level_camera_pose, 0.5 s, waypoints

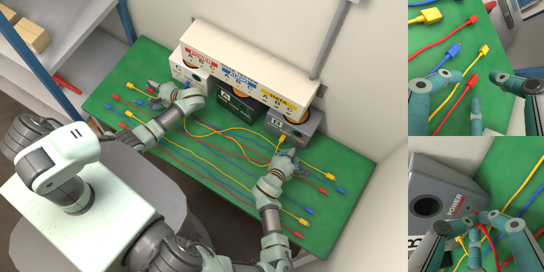R 265 1317 472, 48 51 72, -28 86 -42, 4, tips 0 -4 146, 11 6 147, -12 5 147. L -242 1326 728, -68 57 46, -48 -82 31, 44, tips 0 30 146, 26 -15 146, -26 -15 146. Base. Camera 1372, -3 93 38, 100 3 0
R566829368548551572472586458004t500500500i500500500m500500500 L440832432432557546452418531044t500500500i500500500m500500500 B500500500

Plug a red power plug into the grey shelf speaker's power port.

R566829368548551572472586458000t500509495i484493491m517492491 L439832432432557546452418531044i501500500m499500500
